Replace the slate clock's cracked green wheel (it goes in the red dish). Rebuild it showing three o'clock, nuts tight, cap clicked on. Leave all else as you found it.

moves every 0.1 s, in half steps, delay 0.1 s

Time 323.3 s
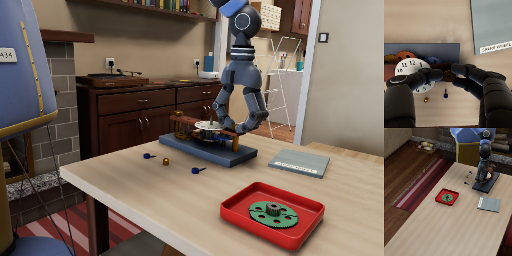C514 R530544435500600501564501423016t500479658i515515660m485520660e440403389

R499500504500600500500
R499500504500600500500
R499498504500602500500
R499498504500602500500t500504498e511532481
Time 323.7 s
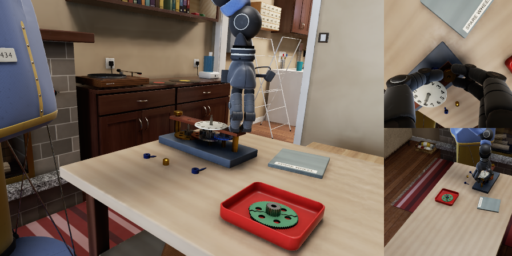C514 R530544435500600501494501400015t500480657i515515659m485519660e443411381

R499500504500600500500i500495498
R499498504500600500500
R499498504500602500500
R501498504500602500500e514532486
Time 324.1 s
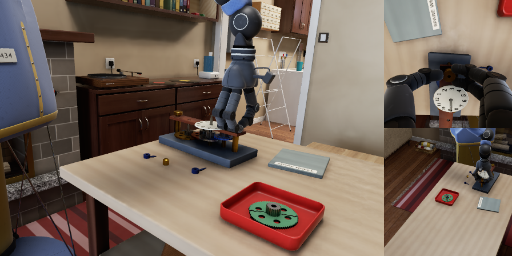C514 R530544434500600500425501434015t500480657i515515660m485519659e444419375

R501500504499600502500
R501498504500598500500
R501498504500596500500e508530488
R501498504500596500500
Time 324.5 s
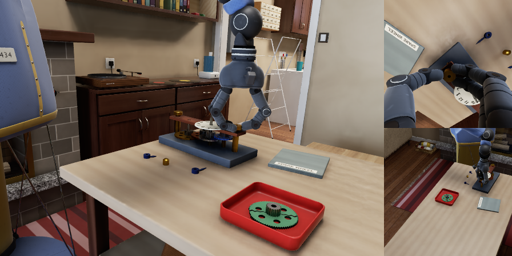C514 R530544434500600500400500505015t500480657i515515660m485519660e446426370

R501500504500598500500
R501500504500598500500e509526493
R501498504500596500500
R501498504499596502500
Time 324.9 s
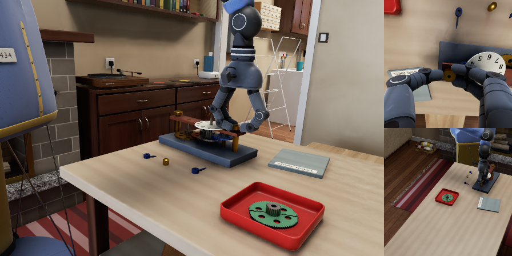C514 R530544434500600500430500572015t500480657i515515660m485519659e448433366

R501500503499596502500e510526497
R501500503500596500500
R501498503500598500500e506520496
R501500503500596500500
